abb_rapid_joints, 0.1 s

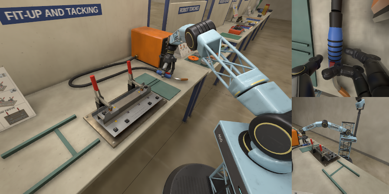R joints 62 69 -23 50 28 76 37, 359 -803 825, 4 20 -98, -50 -84 -19, 18, tips 0 -66 176, 30 19 175, 0 -25 119, -30 25 177. Torso joints 477. Base. Camera 472 284 1433, 4 -77 -64, -99 -10 5
MoveAbsJ [62.1,69.0,-23.4,50.2,28.2,75.8,37.0], vmax, fine, tool0;
g_MoveTo 17.7;
Set_thumb [0.0,-66.2,176.4];
Set_index [30.3,19.4,175.2];
Set_middle [0.0,-25.2,119.4];
Set_ring [-30.3,24.5,177.5];
Set_torso [476.8];
Set_base [0.0,0.0,0.0];

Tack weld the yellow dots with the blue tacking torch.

MoveAbsJ [62.1,69.4,-23.4,49.8,28.2,76.2,37.2], vmax, fine, tool0;
g_MoveTo 17.2;
Set_thumb [0.0,-65.6,176.4];
Set_index [30.3,29.9,179.3];
Set_middle [0.0,-25.0,119.4];
Set_ring [-30.3,24.1,177.6];
